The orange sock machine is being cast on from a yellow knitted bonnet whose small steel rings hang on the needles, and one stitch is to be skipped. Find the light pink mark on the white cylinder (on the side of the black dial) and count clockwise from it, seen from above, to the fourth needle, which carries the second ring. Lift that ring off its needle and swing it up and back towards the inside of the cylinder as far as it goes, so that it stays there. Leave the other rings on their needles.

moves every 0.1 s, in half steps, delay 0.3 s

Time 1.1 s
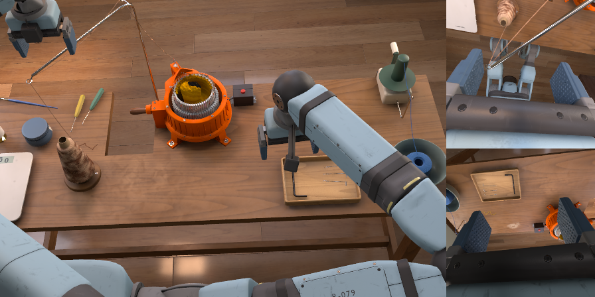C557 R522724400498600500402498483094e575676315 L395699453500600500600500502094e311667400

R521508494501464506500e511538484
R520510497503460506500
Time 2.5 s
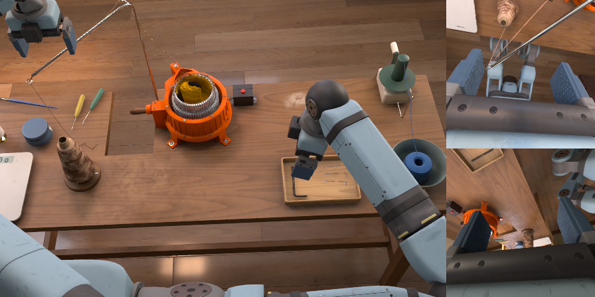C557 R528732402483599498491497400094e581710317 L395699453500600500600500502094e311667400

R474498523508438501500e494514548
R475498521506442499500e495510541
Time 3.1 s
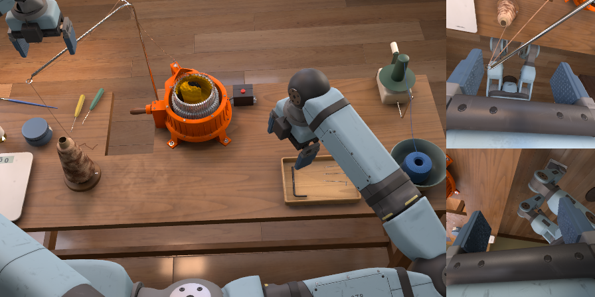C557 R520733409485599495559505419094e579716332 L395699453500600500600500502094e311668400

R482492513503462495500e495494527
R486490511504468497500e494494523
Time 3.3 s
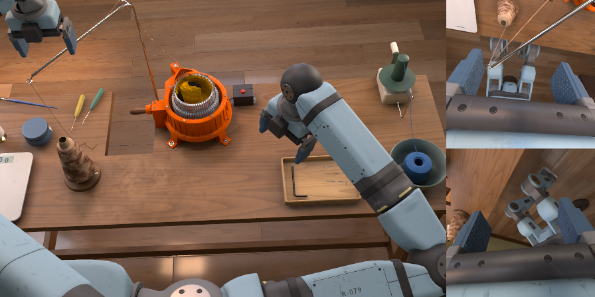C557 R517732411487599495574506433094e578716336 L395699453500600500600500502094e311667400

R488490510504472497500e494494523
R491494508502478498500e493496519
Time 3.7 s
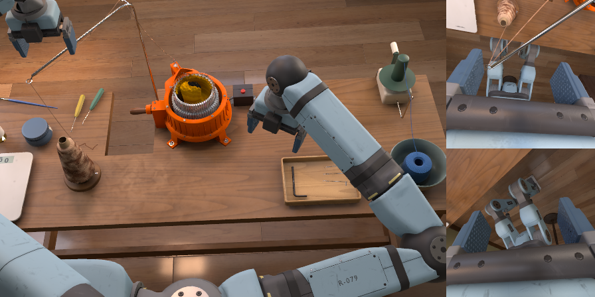C557 R514730414491599494590505457094e576714342 L395699453500600500600500502094e311668400

R498498500500494500500
hold
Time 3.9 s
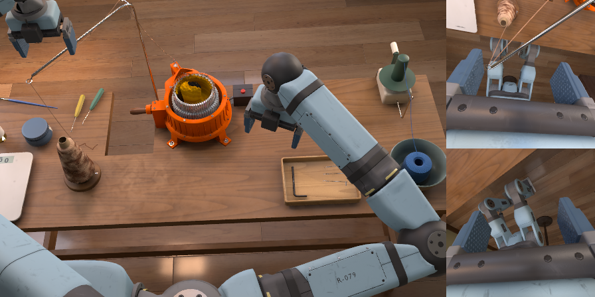C557 R513729415493600494594504465094e576714343 L395698453500600500600500502094e311668400

hold
hold
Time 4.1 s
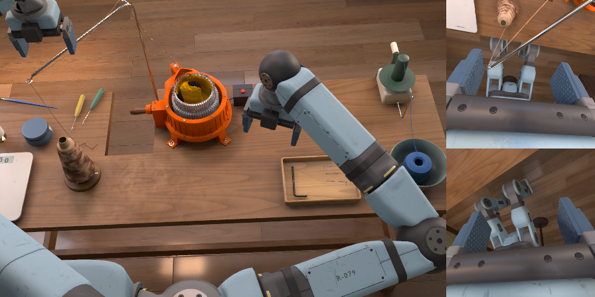C557 R512728415494600494595504468094e576714344 L395699453500600500600500502094e311668400

R492506522500500500495
R480512550500500500484
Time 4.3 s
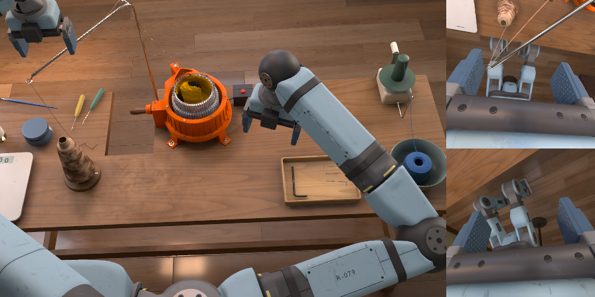C557 R512729415493600494595504468094e576714344 L395699453500600500600500502094e311668400

R471518578
R466522595500502500490
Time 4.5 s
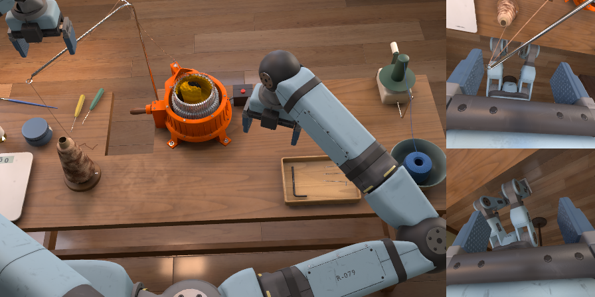C557 R512729415493600494595504468094e575714346 L395698453500600500600500502094e311668400

R463524602
R461526604502500500490e448508586
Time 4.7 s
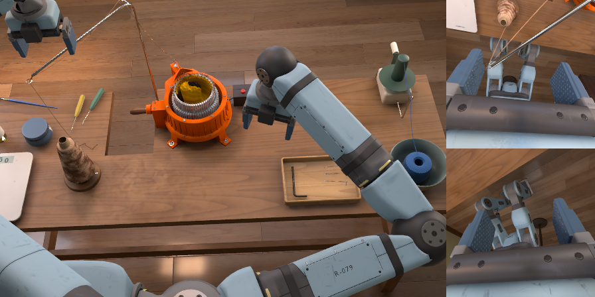C557 R510730422493600494595504468078e572716354 L395698453500600500600500502094e311668400

R461528604e443506583
R461528602502500498490e439508580
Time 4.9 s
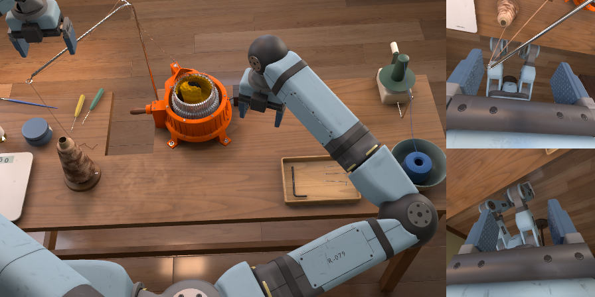C557 R505734436493600493594504467068e566718364 L395699453500600500600500502094e311668400

R461532602e436506576
R463532604
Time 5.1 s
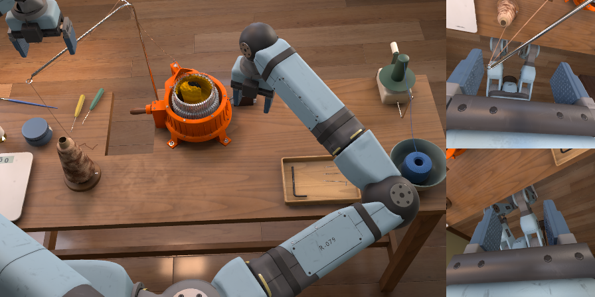C557 R500736448493600494594504468058e560718373 L395698453500600500600500502094e311667400

R465534601
R464536600
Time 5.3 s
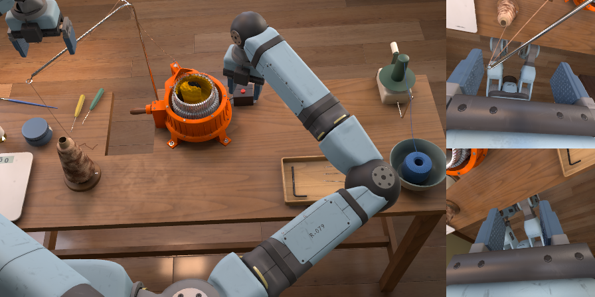C557 R496740459494600493595503468048e552719382 L395699453500600500600500502094e311667400

R467540589
R471538578
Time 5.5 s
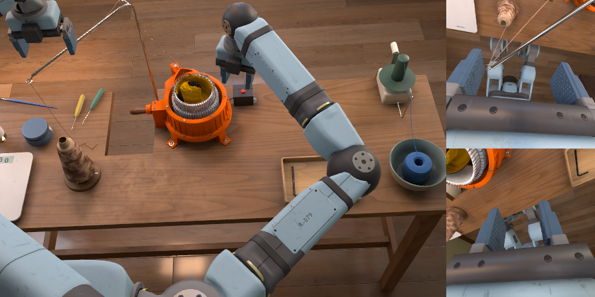C557 R493743468494600493595503468048e544720390 L395699453500600500600500502094e311668400

R478534561
R487526541
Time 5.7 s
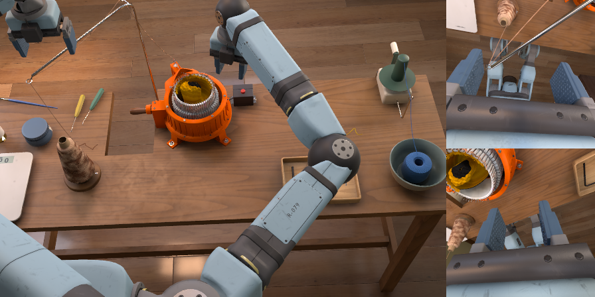C557 R488748481494600493595503468048e536721396 L395698453500600500600500502094e311668400

R493514519
R499502506
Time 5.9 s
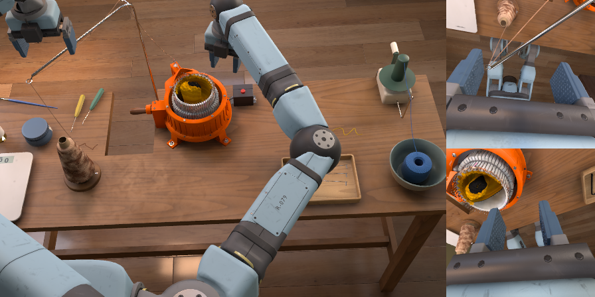C557 R486751487494600493595503468048e529722401 L395699453500600500600500502094e311668400

hold
hold
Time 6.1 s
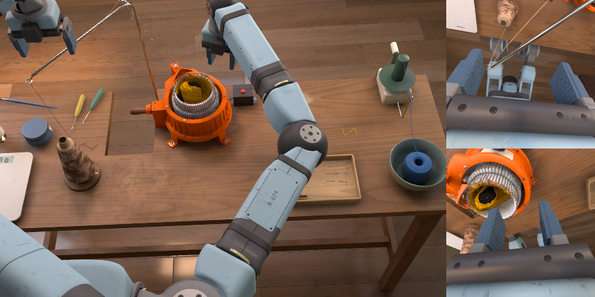C557 R484754490494600494595503468048e526722402 L395699453500600500600500502094e311668400

R485528496495502507500e496510501
R468556491490502512500
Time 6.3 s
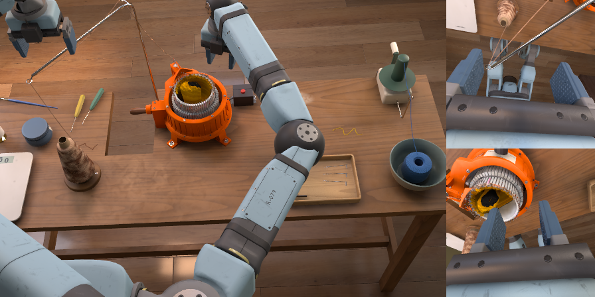C557 R484754490494600494595504468048e526722402 L395698453500600500600500502094e311668400

R468566491488500512500
R475558494490500510500
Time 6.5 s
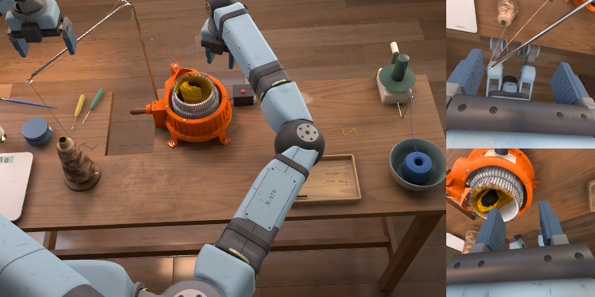C557 R484755490493600494594504467048e526723402 L395698453500600500600500502094e311668400

R483542495
R491526497
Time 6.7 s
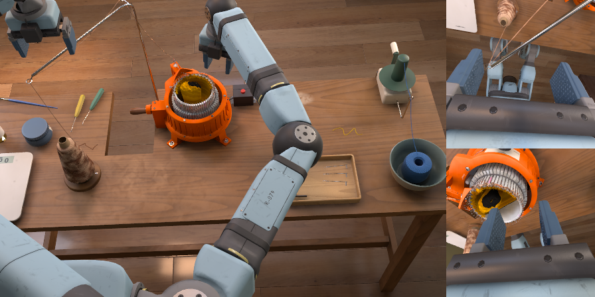C557 R479764489488598488594508467048e524727403 L395699453500600500600500502094e311668400

R496514499
R498508500
